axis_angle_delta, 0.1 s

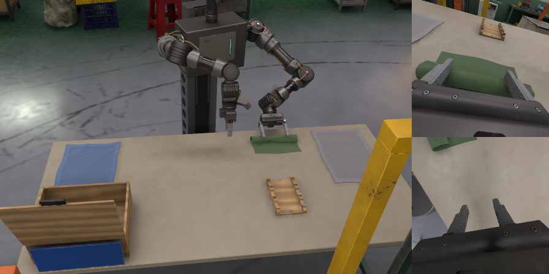R 606 -159 117, 17 -6 -98, 94 -30 17, 51. L 642 86 41, 91 -29 -30, -30 -95 0, 109. Base. Camera 1887 -866 1259, -71 32 -63, 41 91 1

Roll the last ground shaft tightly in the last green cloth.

right position: 0.0 0.0 0.0
left position: 0.2 0.0 -0.4; rotation: -0.30 0.95 0.04 0.5
base: 0.0 0.0 0.0
